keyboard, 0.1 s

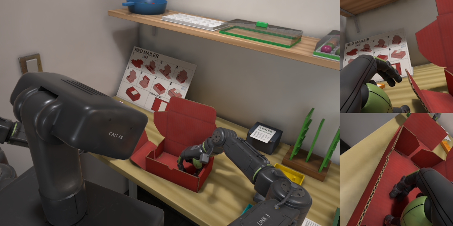R 111 696 765, 1 100 0, -84 1 54, 31, tips 15 24 124, 24 69 126, 6 70 125, -10 40 67, -21 39 59. L -136 640 891, 68 63 38, -21 66 -72, 42, tips 15 -18 124, 23 -75 125, 6 -75 125, -10 -40 66, -21 -39 59. Base. Camera 715, 3 50 87, 100 -6 0

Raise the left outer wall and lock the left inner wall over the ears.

R> z2 index -1 0 -1 L> d7 f7 s3
